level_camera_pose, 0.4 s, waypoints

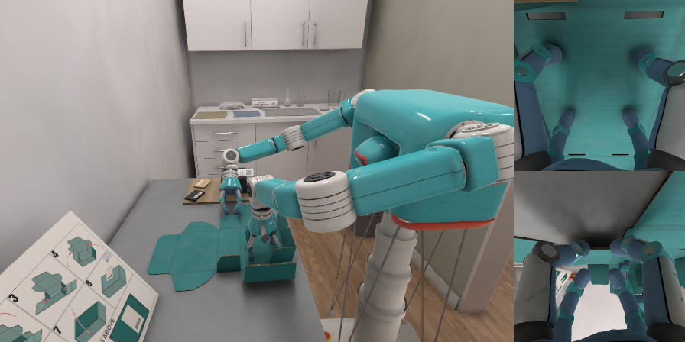R -104 538 875, 5 70 -72, 75 -50 -44, 30, tips 0 -22 123, 23 0 123, 0 21 123, -22 0 123. L 8 559 681, 0 100 1, -64 1 -77, 85, tips 0 49 123, 54 0 123, 0 -49 124, -46 0 123. Base. Camera 1374, -1 40 92, 100 1 0
R474635469505570428575450456030t500500500i500500500m500500500r500500500 L502640420500600501436501423085t500500500i500500500m500500500r500500500 B500500500

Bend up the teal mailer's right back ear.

R475628461505577436575455451030i491500499 L503643420500600500436500424085i490500501m500501501r491500501
